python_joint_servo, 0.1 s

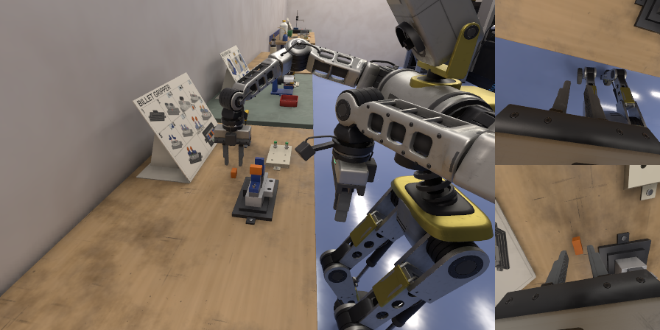R joints 107 24 -124 78 -68 68 142, 526 -154 55, 0 0 -100, -99 12 0, 35. L joints 120 68 -106 138 -74 90 59, 290 229 152, 0 0 -100, -17 -99 0, 26. Torso joints 380. Base. Camera 466 697 507, 1 -88 -48, -100 -2 0
right.servo_j([1.862, 0.424, -2.162, 1.354, -1.187, 1.193, 2.471])
right.gripper.move(0.035)
left.servo_j([2.090, 1.180, -1.842, 2.401, -1.284, 1.571, 1.029])
left.gripper.move(0.026)
torso.move(0.380)
base.move(0.000, 0.000, 0.000)

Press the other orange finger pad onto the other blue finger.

right.servo_j([1.863, 0.424, -2.162, 1.355, -1.187, 1.193, 2.473])
left.servo_j([2.091, 1.180, -1.842, 2.400, -1.283, 1.574, 1.028])
